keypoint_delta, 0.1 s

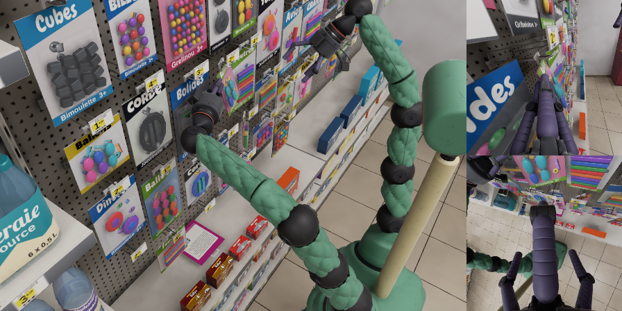R 196 663 1081, -64 76 -10, -16 0 99, 102. L -46 682 1042, 24 -8 97, 93 -26 -25, 7. Camera 1557, 0 69 73, 100 0 0

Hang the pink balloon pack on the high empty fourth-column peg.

R500500500501500496500500505 L500502500518494495486503505
